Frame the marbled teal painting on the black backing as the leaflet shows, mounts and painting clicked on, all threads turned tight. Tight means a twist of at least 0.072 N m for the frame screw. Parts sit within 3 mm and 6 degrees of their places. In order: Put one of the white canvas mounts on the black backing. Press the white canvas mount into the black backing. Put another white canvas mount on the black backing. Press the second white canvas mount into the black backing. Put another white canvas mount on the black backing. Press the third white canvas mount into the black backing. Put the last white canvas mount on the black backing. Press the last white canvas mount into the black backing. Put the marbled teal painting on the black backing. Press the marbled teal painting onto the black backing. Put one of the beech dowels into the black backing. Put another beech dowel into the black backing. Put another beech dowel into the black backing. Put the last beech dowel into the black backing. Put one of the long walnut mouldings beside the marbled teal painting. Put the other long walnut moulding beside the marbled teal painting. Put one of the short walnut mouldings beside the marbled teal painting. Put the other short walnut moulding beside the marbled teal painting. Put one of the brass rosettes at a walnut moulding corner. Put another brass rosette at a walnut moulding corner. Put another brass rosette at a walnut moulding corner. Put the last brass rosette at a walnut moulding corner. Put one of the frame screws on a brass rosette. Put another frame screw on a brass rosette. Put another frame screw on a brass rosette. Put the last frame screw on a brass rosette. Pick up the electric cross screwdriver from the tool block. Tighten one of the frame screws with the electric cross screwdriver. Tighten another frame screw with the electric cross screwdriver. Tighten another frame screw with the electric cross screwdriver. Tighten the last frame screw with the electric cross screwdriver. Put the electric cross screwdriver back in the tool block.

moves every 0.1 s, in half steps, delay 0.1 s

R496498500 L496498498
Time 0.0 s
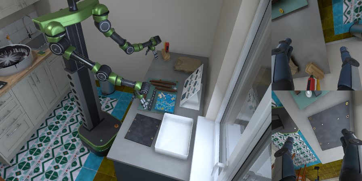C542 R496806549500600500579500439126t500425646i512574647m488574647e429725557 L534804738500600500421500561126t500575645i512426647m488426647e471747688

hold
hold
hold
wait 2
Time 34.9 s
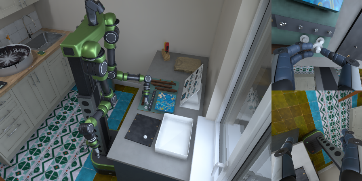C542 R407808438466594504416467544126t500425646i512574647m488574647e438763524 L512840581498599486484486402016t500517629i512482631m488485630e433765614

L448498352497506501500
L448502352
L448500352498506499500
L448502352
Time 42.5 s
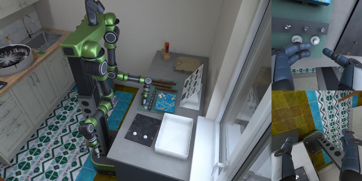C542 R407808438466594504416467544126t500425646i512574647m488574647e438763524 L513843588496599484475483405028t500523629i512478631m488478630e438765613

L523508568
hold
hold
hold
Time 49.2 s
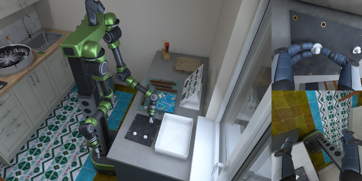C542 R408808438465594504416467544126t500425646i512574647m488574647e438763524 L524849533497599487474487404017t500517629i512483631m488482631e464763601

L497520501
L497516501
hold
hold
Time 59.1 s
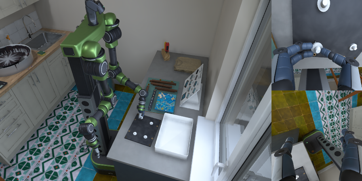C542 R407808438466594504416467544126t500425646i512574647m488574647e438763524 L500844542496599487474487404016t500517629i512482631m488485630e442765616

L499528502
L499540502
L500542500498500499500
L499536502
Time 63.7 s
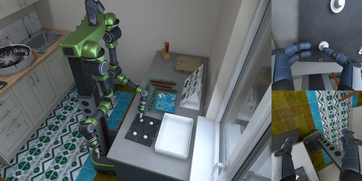C542 R408808438465594504416467544126t500425646i512574647m488574647e438763524 L503849547495599485474484405030t500526634i512477631m488478630e442766615

L497486501t500499497
Lt500497495
hold
hold
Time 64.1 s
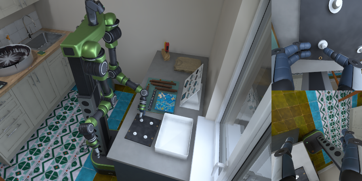C542 R407808438466594504416467544126t500425646i512574647m488574647e438763524 L502848547495599486474485405029t500524630i512477631m488478630e441765616

hold
Lt500502502i500499502m500498502
Lt500513511i500488510m500487511
Lt500532517i500469516m500468517
Lt500544514i500460514m500460515
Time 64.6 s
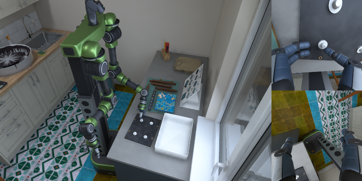C542 R407808438466594504416467544126t500425646i512574647m488574647e438763524 L502848547495599486474485405053t500536640i512466641m488466641e441765616

Lt500538506i500465507m500465507
Li500480501
Lt500509498i500488498m500488498
Lt500503499
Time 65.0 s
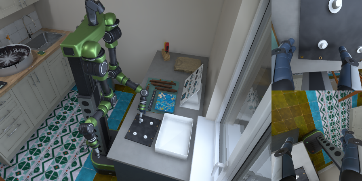C542 R407808438466594504416467544126t500425646i512574647m488574647e438763524 L502848547495599486474485405125t500573646i512431648m488431648e441765616

hold
R507502494499490502500t500508500i500492500m500492500 L505486509500492500500t500492500i500508500m500507500
R525504481496474505500t500512500i500488500m500488500 L513462524502480501500t500488500i500512500m500511500
R545508466491454509500t500511500i500489500m500489500 L532442548504464502500i500511500m500511500
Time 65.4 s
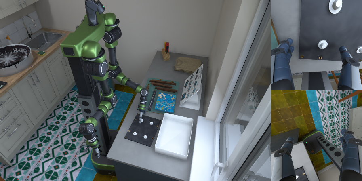C542 R408808437465593502415467540117t500432646i512566647m488566647e438763524 L503846548496599486477485404116t500568646i512435647m488434648e440765616

R562510454488436512500t500510499i500490499m500490499 L554432574505454503500t500490499i500510499m500509499
R575510449485426513500t500511500i500489500m500489500 L573440594506446505500t500490499i500511499m500510499
R585508445482418514500t500511500i500490500m500490500 L587452607506444505500t500489500i500510500m500510500
R593506444480416515500t500509501i500493501 L595468613506446505500t500491501
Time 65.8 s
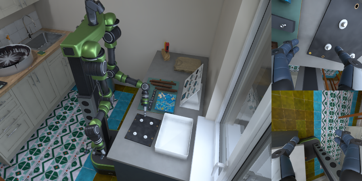C542 R419809429461590482408462510091t500445646i512554647m488554647e434763525 L513837561497599487503487401091t500555645i512447646m488446647e436765617

R599504445480414515500t500502500i500498500m500498500 L599480618506446505500t500497500m500502500
R603502449479412517500t500507500i500494500m500494500 L601490618506448505500t500491500i500508500m500507500
R608502454479412517500t500519498i500485499m500485499 L600498620506448505500t500480498i500516499m500515499
R613500458477412516500t500504500i500497500m500496500 L600504622506448505500t500501500i500499500m500500499
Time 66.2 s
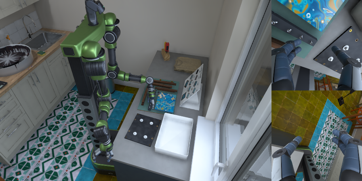C542 R435810419467583455416453473074t500455646i512546647m488546647e429763525 L529834579497599489532490406072t500544646i512456647m488454647e441765613

R616498464475414515500t500494500i500504500m500504500 L600508622507448503500m500496500
R620496470475414515500 L600508622505448504500m500492500
R623494478475414515500 L600508620505446504500
R626494486474414517500 L600504620505446504500
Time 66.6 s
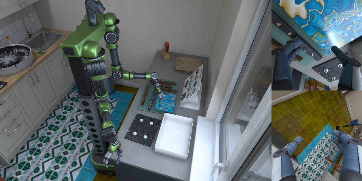C542 R454809413486574434441440446082t500450646i512549647m488549647e425763523 L545835597497599490557494418083t500550646i512451647m488451647e452765613

R628494496474414517500 L600500620504444506500
R628496505474414517500 L600496620504442506500
R631496513475414515500 L601494618502440505500
R628498523475414515500 L593492608502442505500
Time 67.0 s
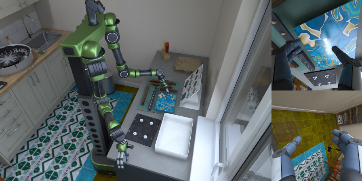C542 R475809413513564424475428435083t500449646i512550647m488550647e423764520 L561836616496599490579497439083t500551646i512450647m488450646e466763616

R629498532473414514500 L580494593502446505500
R626500542473414516500 L558494569502458505500
R624502552473414516500 L533496542501474503500
R621504562473414516500
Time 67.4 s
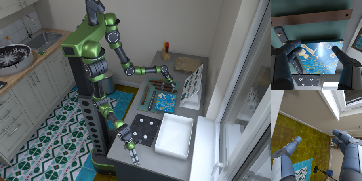C542 R496808418542556428511418443083t500449646i512550647m488550647e421764516 L572835628495599489592500461083t500551646i512450647m488450646e476760620

R618506569473414514500 L504498506
R615510576473414516500
R609510582471414515500
R603514591471416515500
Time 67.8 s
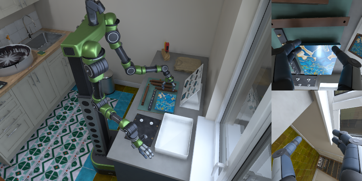C542 R515810430567551446540414468083t500449646i512550647m488550647e421764512 L572835629496599489593500462083t500551646i512450647m488450646e477760620

R598514597472416513500
R580514584477428511500
R551508557485452508500
hold
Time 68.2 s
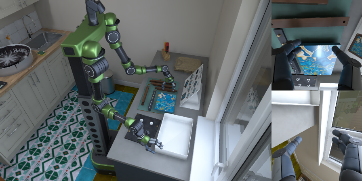C542 R529812443581550469553415498083t500449646i512550647m488550647e422765509 L572835629496599490593500462083t500551646i512450647m488450646e477760620

hold
hold
hold
hold
hold
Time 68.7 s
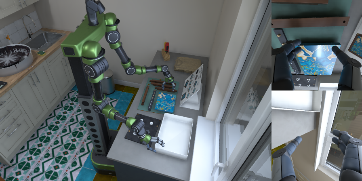C542 R530812445581551472553415501083t500449646i512550647m488550647e423765509 L572835629496599490593500462083t500551646i512450647m488450646e477760620

hold
R499496502
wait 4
R524504533490474502500
R548512567481450507500
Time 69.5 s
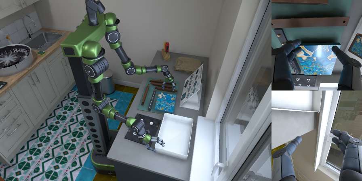C542 R531812445581551472553415501083t500449646i512550647m488550647e423765509 L572835629496599490593500462083t500551646i512450647m488450646e477760620

R567518598473428511500
R572520611468420511500
R569520616467416513500
R565522619465416512500
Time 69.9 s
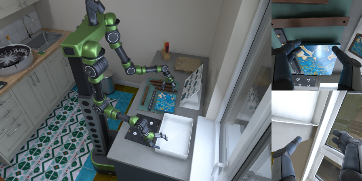C542 R539814457585552491553420528083t500449646i512550647m488550647e425765507 L572835629496599490593500462083t500551646i512450647m488450646e477760620

R560520621466416511500
R555520623464416510500
R552518624464416510500
R550518625463418509500
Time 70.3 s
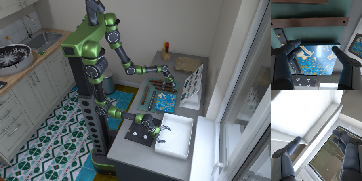C542 R551818479577560521534433566083t500449646i512550647m488550647e432765503 L572835629496599490593500462083t500551646i512450647m488450646e477760620

R547516626463418509500
R542516628463418507500
R535514627462418506500
R530514629462418506500
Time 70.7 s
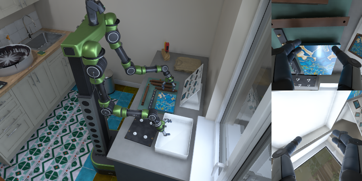C542 R558821499560570539502450587083t500449646i512550647m488550647e440765502 L572835629496599490593500462083t500551646i512450647m488450646e477760620

R525512629460418505500
R521512629461418504500
R514512626459420503500
R507512625460420501500
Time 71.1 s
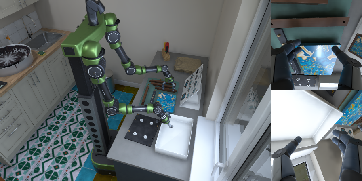C542 R562824520539581545464469588083t500449646i512550647m488550647e449764505 L572835629496599490593500462083t500551646i512450647m488450646e476760620

R500512622460420501500
R492514620460420501500
R484516614457420502500
R478520609458420500500
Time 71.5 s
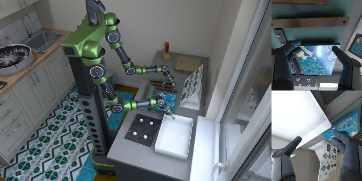C542 R562826536522589539433484573083t500449646i512550647m488550647e454763508 L572835629496599490593500462083t500551646i512450647m488450646e476760620

R468524600460422501500
R462528590462424502500
R458528575463432503500
R459528558469440501500
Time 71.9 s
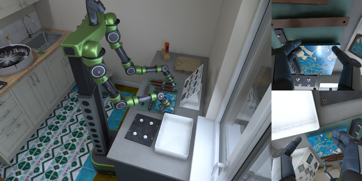C542 R557831554506597522407497536083t500449646i512550647m488550647e459760516 L572835629496599489593500462083t500551646i512450647m488450646e476760620

R470520537479460501500
R483510518489478499500
hold
R496500500
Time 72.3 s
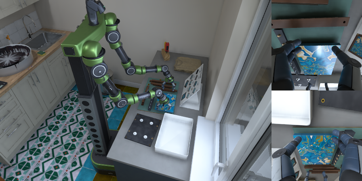C542 R553834560502599511401500515083t500449646i512550647m488550647e459760518 L572835629496599489593500462083t500551646i512450647m488450646e476760620

hold
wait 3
L496498498
L495496497
hold
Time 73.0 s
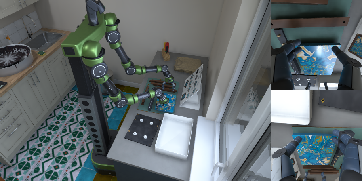C542 R553834560502599511401500514083t500449646i512550647m488550647e459760518 L572835629496599489593500462083t500551646i512450647m488450646e476760620

hold
hold
L499498497
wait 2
R502514501 L499510497
R505530503 L499524497503498499500
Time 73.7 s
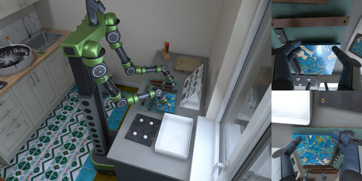C542 R553834560502599511401500515083t500449646i512550647m488550647e459760518 L572835629496599489593500462083t500551646i512450647m488450646e476760620

R505542503499500502500 L500536496
R504546502 L499540497
R502540501 L499534497
R500532500 L498528499
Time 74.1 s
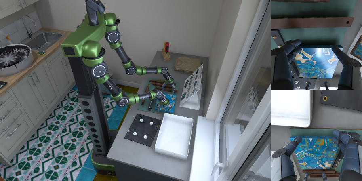C542 R554840561501599510401499515083t500449646i512550647m488550647e462759519 L572840628496599490593500463083t500551646i512450647m488450646e477760620

R498524499 L498522499
R496520498 L496520498
R498520499 L496518498
R496520498 L498518499
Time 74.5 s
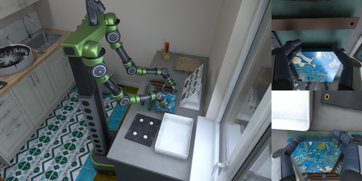C542 R554845561501599510401499514083t500449646i512550647m488550647e464758520 L572845628496599490593500463083t500551646i512450647m488450646e479759621

L498512499
hold
hold
hold
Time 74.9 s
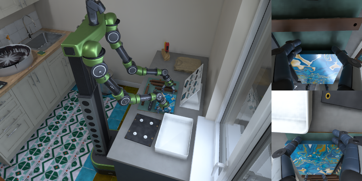C542 R554847561501599510401499515083t500449646i512550647m488550647e465757521 L572847628496599490593500463083t500551646i512450647m488450646e480759621

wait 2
R501500503 L496498494
R501500507 L496498489
R503498512 L496498485
R502496514 L494498484
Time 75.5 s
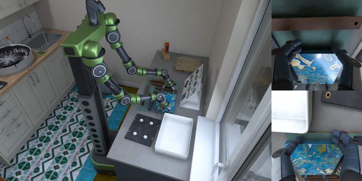C542 R554847562501599510401499515083t500449646i512550647m488550647e466757522 L572847627496599490593500463083t500551646i512450647m488450646e479759620

R502490510 L495492487
R499484506 L495484491
R500470504501498498500 L495472491
R500458504 L494460493
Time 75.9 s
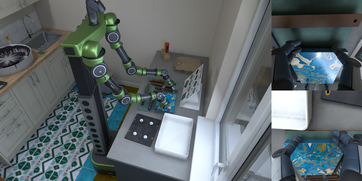C542 R554846562500600510401499515083t500449646i512550647m488550647e466757522 L572845627496600491593500464083t500550646i512450647m488450646e478760620

R500442504 L494446493
R500436504t500500499 L494438493t500501499
R500446504 L494450493t500502499
Rt500499499
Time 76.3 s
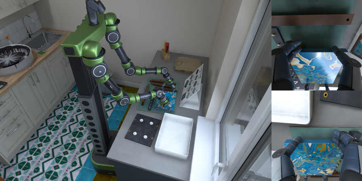C542 R554838562501600510401499515083t500449645i512550647m488550647e463758520 L572837627497600491593500464083t500550645i512450647m488450646e475761619

hold
hold
Lt500502500
Rt500499500
